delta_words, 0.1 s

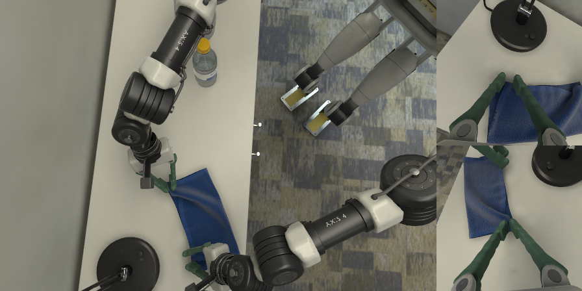R -129 821 0, 18 84 -51, -94 0 -33, 3. L -67 835 -198, -55 83 -8, -23 -6 97, 19. Camera 859, 1 99 13, 100 -1 0

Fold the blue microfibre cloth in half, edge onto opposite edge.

R left 2 down 9 near 2 tipaway 0 open 3 L left 1 away 4 tipaway 0 close 6
